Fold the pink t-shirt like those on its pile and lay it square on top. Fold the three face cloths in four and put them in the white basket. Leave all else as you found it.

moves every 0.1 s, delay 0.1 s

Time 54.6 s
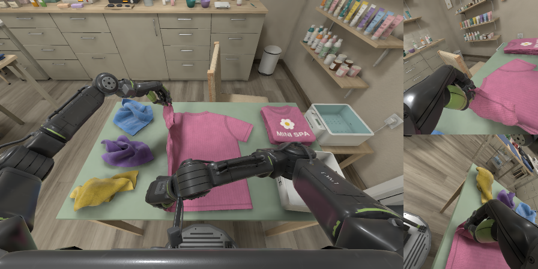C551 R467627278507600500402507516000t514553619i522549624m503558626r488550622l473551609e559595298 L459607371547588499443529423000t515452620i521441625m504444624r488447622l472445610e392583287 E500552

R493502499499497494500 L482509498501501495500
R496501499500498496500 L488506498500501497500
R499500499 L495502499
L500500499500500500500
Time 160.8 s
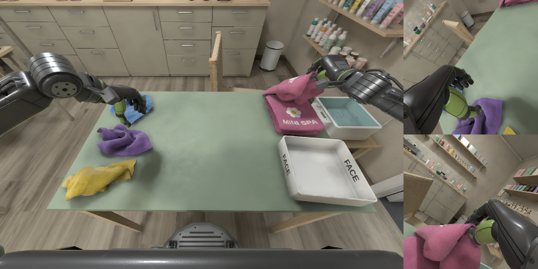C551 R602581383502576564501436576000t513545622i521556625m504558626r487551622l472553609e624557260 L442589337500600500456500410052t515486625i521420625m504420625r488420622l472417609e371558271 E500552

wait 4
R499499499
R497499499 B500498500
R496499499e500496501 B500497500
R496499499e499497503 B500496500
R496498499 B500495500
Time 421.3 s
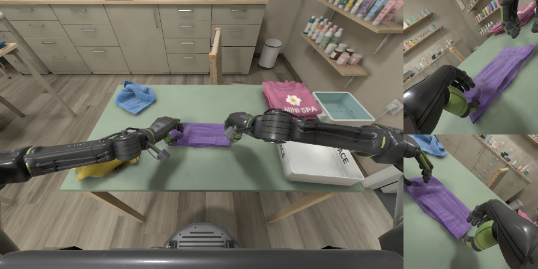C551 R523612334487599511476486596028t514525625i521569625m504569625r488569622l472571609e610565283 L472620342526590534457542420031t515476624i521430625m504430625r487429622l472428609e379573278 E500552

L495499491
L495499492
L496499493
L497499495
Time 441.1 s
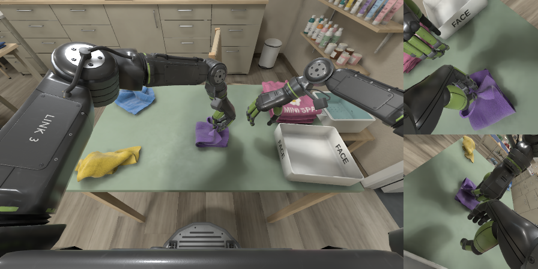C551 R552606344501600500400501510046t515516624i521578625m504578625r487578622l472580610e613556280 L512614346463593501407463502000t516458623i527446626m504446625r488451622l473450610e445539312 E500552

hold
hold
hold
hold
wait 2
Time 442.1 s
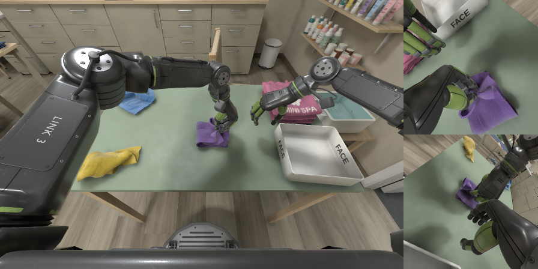C551 R555605344501600500400501510046t515516624i521578625m504578625r487578622l472580610e614556278 L514616346463593501407463503000t516458623i527446626m504446625r488451622l473450610e448540312 E500552

R519494498 L509505498e507515500
R517494498 L507505499
R510496499 L504503499
hold
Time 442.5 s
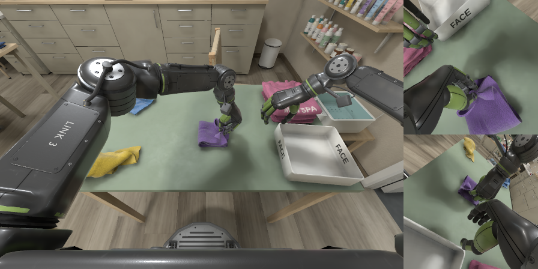C551 R564603344500600500400500510046t515516624i521578625m504578625r487578622l472580610e616556275 L518618346462593501407462503000t516458623i527446626m504446625r488451622l473450610e451545312 E500552

hold
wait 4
R498499499
hold
hold
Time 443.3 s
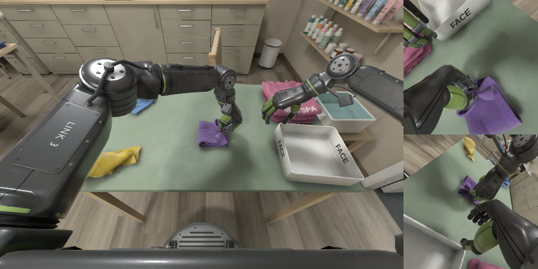C551 R565603344500600500400500509046t515516624i521578625m504578625r487578622l472580610e616556275 L518619346462593501407462503000t516458623i527446626m504446625r488451622l473450610e452545312 E500552

hold
Lt503474487i493516493m500506497r500499500l499498500
Lt501490495i494506497m500498499r499492501l500495500
Lt500510500i497493499m500490500r500485500l500485500e500505500
Lt501517501i499489499m501488500r500481501l500481500
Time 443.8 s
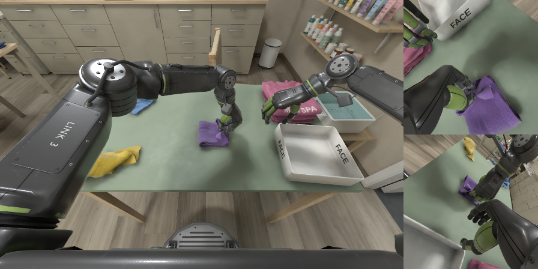C551 R564603344500600500400500509046t515516624i521578625m504578625r487578622l472580610e616556275 L518619346462593501407462503000t514457623i522444626m503445625r487449622l472448609e452545312 E500552

R499498499 Lt502520502i499488499m501488501r500488500l500486500
Lt501514502i498489500m500491501r500494500
Lt500504501i499493500m500494501
Lm500497500
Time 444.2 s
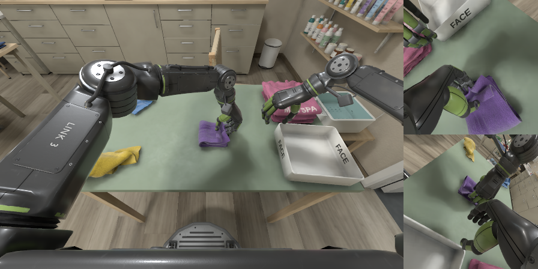C551 R564603344500600500400500509046t515516624i521578625m504578625r487578622l472580610e616556275 L518619346462593501407462503029t515475624i521432625m504431625r487432622l472430610e451546312 E500552

L500499499t500496500i500497500r500502499l500502500
L501499499t500492499i500502500m500502500
L502500499t501486497i500506499m500505499e501508499
Re500497501 L503500499t501482494i500510498m500507498r500501500e502510500
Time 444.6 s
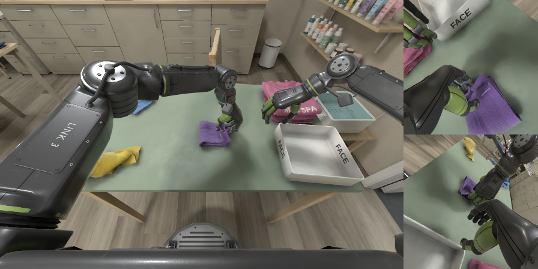C551 R564603344500600500400500509046t515516624i521578625m504578625r487578622l472580610e616556275 L518619346462593501407462503030t515473624i521428625m504428625r487433621l472431610e452546312 E500552

L502500499t501487496l500501500e502507499
Lt500496499i500503500m500502500r500502500l500502500
Lt500504502i500499501m500500501
Lt499506503r500502500l500502500
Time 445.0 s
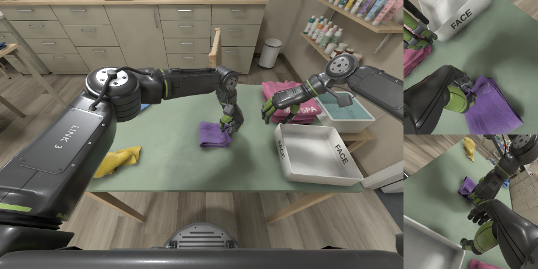C551 R564603344500600500400500509046t515516624i521578625m504578625r487578622l472580610e616555275 L520619346462593501407462502008t516458620i521436624m504434624r487435621l472433610e452549312 E500552

Lt499506502r500502500l500502500
hold
L499499499t500503501r500502500l501502500
Lt500502501i500499501
L498495498500500497500t500503501r500500501l500500499
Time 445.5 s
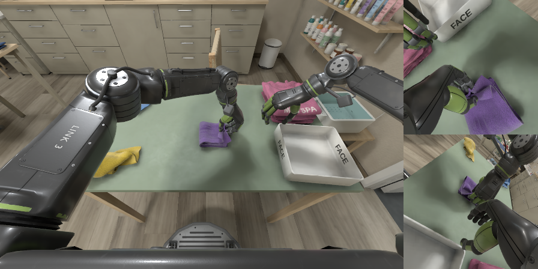C551 R564603344500600500400500509046t515516624i521578625m504578625r487578622l472580610e616555275 L520619346462593501407462503016t515465623i521435625m504434625r487438621l472436610e452549312 E500552

L497490498500500493500t500505501i500498501m500500501r500497500l500497500
L495485498500500490500t500509500i500496500m500497500r500492500l500492500
L494484498500500489500t500509500i500496500m500497500r500492500l500492500
L491485499500500488500t500506500i500496500m500497500
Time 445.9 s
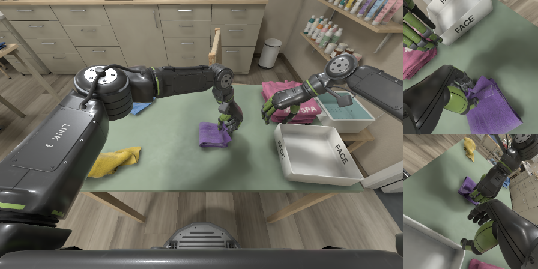C551 R564603344500600500400500509046t515516624i521578625m504578625r487578622l472580610e616555275 L519616346471596501404471503022t515470624i521433625m504433625r487435621l472433609e446549313 E500552

L488486499500500488500i500497500m500498500
L485488499500500489500
L483490499500500490500m501499500
L487493499500500494500
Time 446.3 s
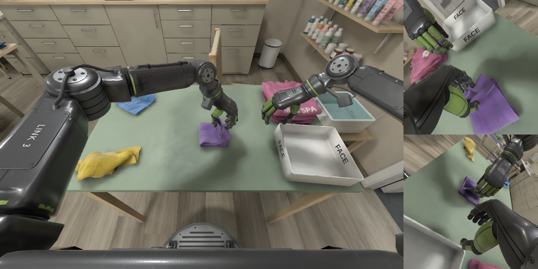C551 R565603344500600500400500509046t515516624i521578625m504578625r487578622l472580610e616555275 L515610346488599501401488503032t515476624i521429625m504429625r487430622l472428609e432549312 E500552

hold
hold
Li500501500m500501500
hold
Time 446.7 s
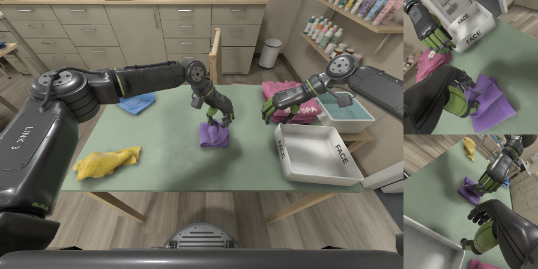C551 R565603344500600500400500509046t515516624i521578625m504578625r487578622l472580610e617555275 L513609346493600501400493503033t515476624i521429625m504429625r487430622l472428609e427550312 E500552

L498499499
hold
L498499499
hold
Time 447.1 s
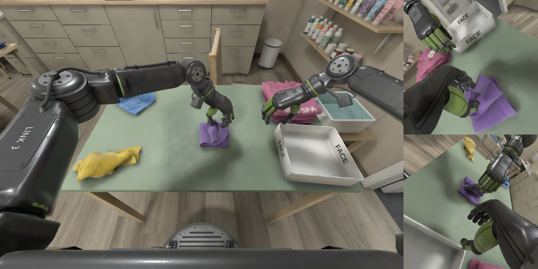C551 R565603344500600500400500510046t515516624i521578625m504578625r487578622l472580610e617555275 L512609346493600501400493503032t515476624i521430625m504430625r487430622l472428609e427550312 E500552

hold
L498499499500500498500t500501500i499499500m499499500r500499500l500498500
L496499499500500496500t500504500i499496500m499496500r500495500l500495500
L493499500499500493500i499495500m499495500
L492499501499500491500t500506500i500493500m500493500r500495500l500495500e485510496
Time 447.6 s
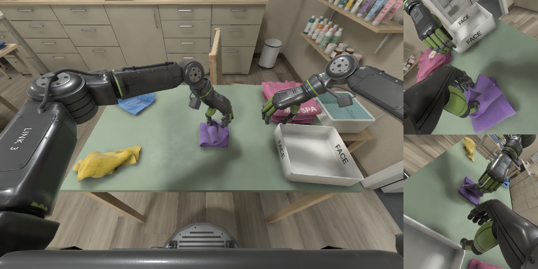C551 R565603344500600500400500509046t515516624i521578625m504578625r487578622l472580610e616555275 L512609346495600501400495503033t515477624i521429625m504429625r487429622l472427609e425552311 E500552

L492500501500500491500t500505500i500493500m500493500r500496500l500496500e484509495
L493499500500500491500t500506500i500493500m501492500r500495500l500495500
L495499500500500491500t500505500i500493500m501493500r500495500l500496500
L495500500500500491500t500506500i500493499m501492499r500494500l500494500
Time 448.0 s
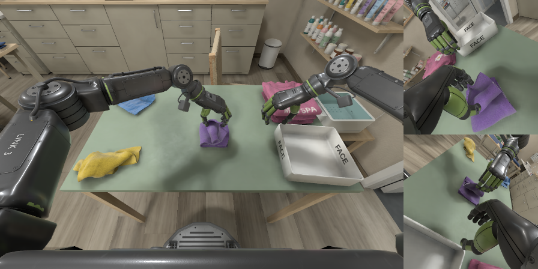C551 R565603344500600500400500509046t515516624i521578625m504578625r487578622l472580610e617555275 L509609347509600500400509503049t515484624i521420625m503420625r487422622l472420609e419556310 E500552

L496500499500500491500i500494499m501493499
L496501499500500492500t500506500i500493499m500493499r500495500l500495500
L497504500500500494500
L499508499t500505500i500496500m500496500r500496500l501499500
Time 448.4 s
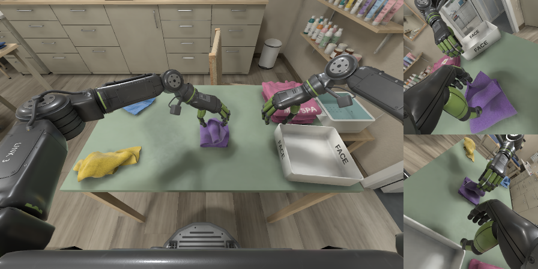C551 R565603344500600500400500509046t515516624i521578625m504578625r487578622l472580610e617555275 L508610347522598500402522503063t515490624i521412625m504411624r487416622l472413609e414562307 E500552

L501515499500500499500i500498501l501500500
L502521499500500499500m500498501r500497500
L501520499m500500501
L501514499i500501500m500501501
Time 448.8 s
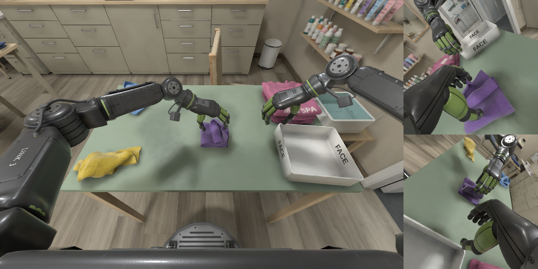C551 R565603344500600500400500509046t515516624i521578625m504578625r487578622l472580610e617555275 L509616347525597499403525503072t514494624i521407625m504407625r487412622l473412609e414568306 E500552

L500506498t501496500i500502500r500502500e502501501
Lt501491500i500505500m500502500
L499500499t501486500i500507501m500503500
Lt501490500m500503500r500502500l500501500
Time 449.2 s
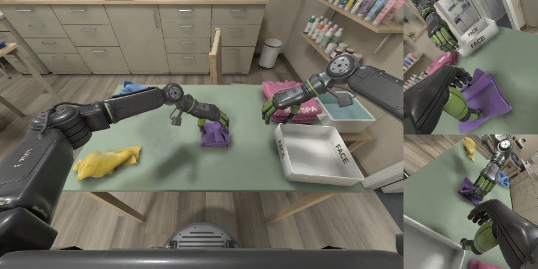C551 R565603344500600500400500509046t515516624i521578625m504578625r487578622l472580610e617555275 L509620347525597499403525503068t515492624i521409625m504409625r487413622l473412609e415569306 E500552

Lt500495500i500504500m500504500r500504500l500503500
Lm500504500r500505500l500504500
Lr500505500l500504500
L500499499t500501500r500502500l500501500
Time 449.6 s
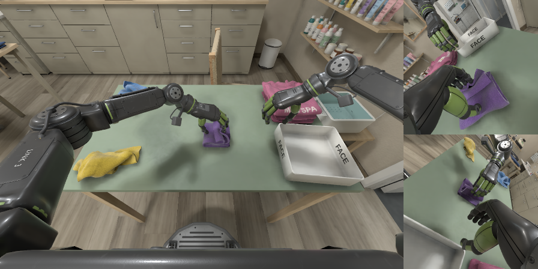C551 R565603344500600500400500509046t515516624i521578625m504578625r487578622l472580610e617555275 L509620347525597499403525503054t515483624i521416626m504413625r487416622l473415609e415569306 E500552

Lt500506500i500497500m500499500r500497500l500498500
L501498499500500499500t500513500i500492500m500494500r500490500l500491499
L502498499t500515500i500491500m500493500r500488500l500490498
L502498499500500498500t500514500i500493500m500493500r500490500l500492498
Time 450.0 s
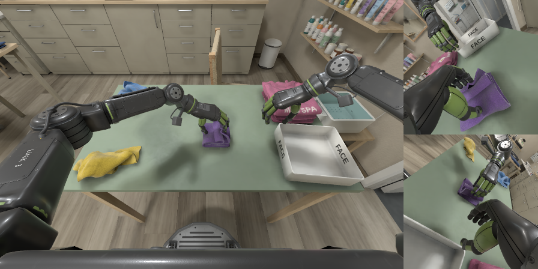C551 R565603344500600500400500509046t515516624i521578625m504578625r487578622l472580610e617555275 L510620347525597499403525503065t515491625i521411626m504411625r487412622l473410609e415569306 E500552

L501497500t500513499i500495500m500494500r500493500l500495498
L501497500500499498500t500513499i500494500m500493500r500494500l499494497
L502497499t500510499
L501498499500500499500t500506499i500495500m500494500r500494500l500494497
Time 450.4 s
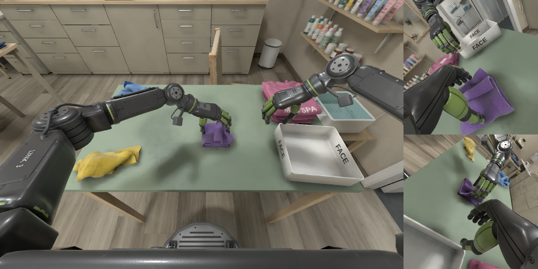C551 R565603344500600500400500509046t515516624i521578625m504578625r487578622l472580610e617555275 L511619347528596499404528502087t515506624i521404626m504404626r487403622l472404607e415570306 E500552

L502498499500501498500t500499500i500496500
L502498499500500498500t500501500i500495499m500495500r500494499l500494497
L502497499l499496498
L501497499501500499500t500502500i500497499m500496500r500496500l499497498
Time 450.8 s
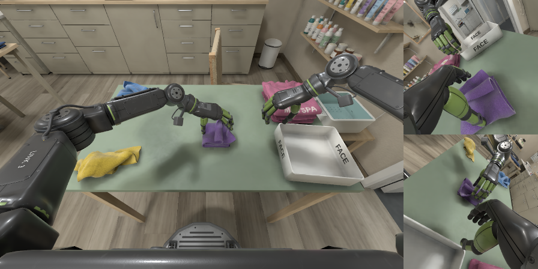C551 R565603344500600500400500509046t515516624i521578625m504578625r487578622l472580610e617555275 L512619347530595499405530502096t515510623i521397625m504398626r487397622l472399604e416571306 E500552

L501498499
L500499499500500499500
L500499499
hold
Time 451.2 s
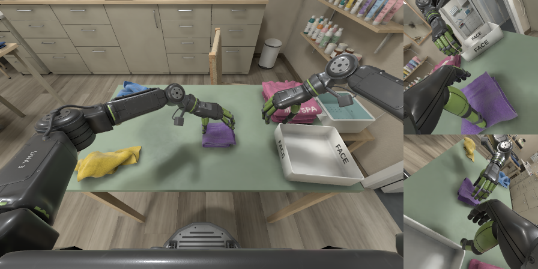C551 R565603344500600500400500509046t515516624i521578625m504578625r487578622l472580610e617555275 L513618347531595499405531502096t515512623i521394624m504394626r487393622l472399604e416571306 E500552

hold
hold
L499497499t500499500i500501500m500501499r501501500l500497499
L499491499500500499500
L499486500500500498500t500496501r500504500l499500500
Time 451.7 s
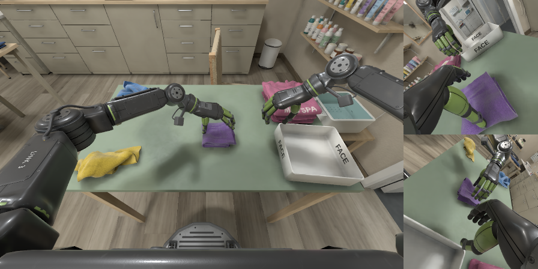C551 R565603344500600500400500509046t515516624i521578625m504578625r487578622l472580610e617555275 L513618347531595499405531502096t515512623i521395624m504394625r487393622l472398604e416571306 E500552

L500485500500500498500t500497501i500502501m500502500r500502500l500501500
L502487500500500497500t500495501i500505501m500505500r500504500l500502501
L510493500t500494502i500507502m500503501r500507500l500505503
L517499500t500496500i500504500m500505500r500503500l500500501
